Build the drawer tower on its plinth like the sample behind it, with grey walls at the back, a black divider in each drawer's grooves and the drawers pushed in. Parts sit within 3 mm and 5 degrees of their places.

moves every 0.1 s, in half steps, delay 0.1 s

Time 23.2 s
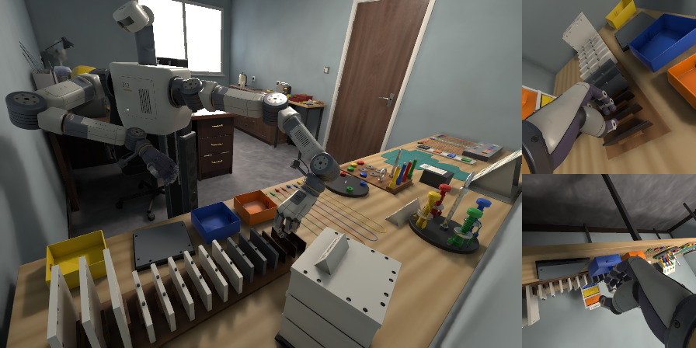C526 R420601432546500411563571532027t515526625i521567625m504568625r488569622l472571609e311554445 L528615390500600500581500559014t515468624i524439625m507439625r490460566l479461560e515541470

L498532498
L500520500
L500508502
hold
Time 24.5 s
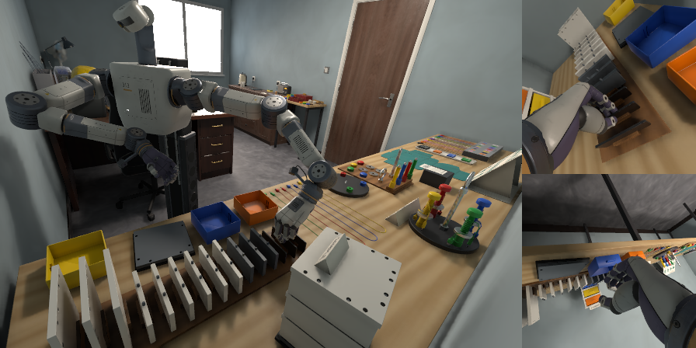C526 R420601432546500411563571532027t515526625i521567625m504568625r488569622l472571609e311554445 L527620390500600500581500559002t515463625i525447626m507446625r490460566l479461560e515543468

Lt502485494i497508497m499505497r500500497l501500497
Lt502481492i497510496m500508496
Lt502483493r500500497l501499497
Lm499508496r500500497l501499497
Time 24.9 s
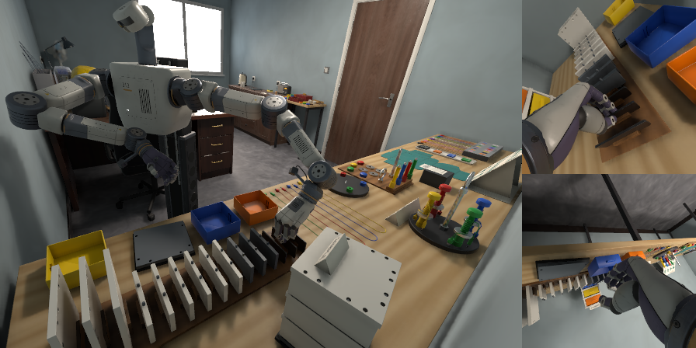C526 R420601432546500411563571532027t515526625i521567625m504568625r488569622l472571609e311554445 L527620390500600500581500559000t515461624i524447626m506446625r490460563l479461557e515543468

hold
Lr500500497l500500498
hold
L500486500m500507497r500499497l500500498
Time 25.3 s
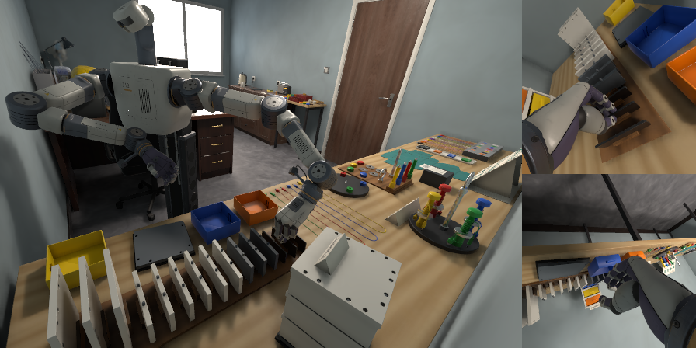C526 R420601432546500411563571532027t515526625i521567625m504568625r488569622l472571609e311554445 L527620390500600500581500559000t515461624i524447626m506447624r490460560l479460555e515543468

L500460500
L493434489500498500500
L476420469500496500500r499499499l500499499
L454422453500490500500
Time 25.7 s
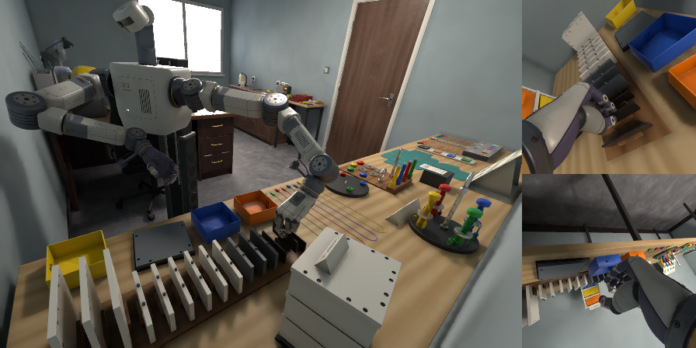C526 R420601432546500411563571532027t515526625i521567625m504568625r488569622l472571609e311554445 L527613389500600500580500560000t515461624i524448626m506447625r490459558l479460553e515540470

L435432445500482500500
L419442447500474500500r500499499l500499499
L408452450500470500500
L400462455498466500500
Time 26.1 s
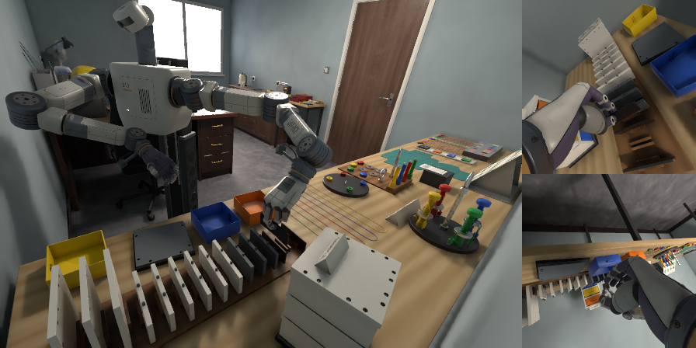C526 R420601431546500411563571532027t515526625i521567625m504568625r488569622l472571609e311554445 L514598379500600500573500569000t515461624i524448626m506447625r490458557l478459552e516539471

L394470458498462502500
L393476460498460502500
L391480464498460500500
L391484466498460500500
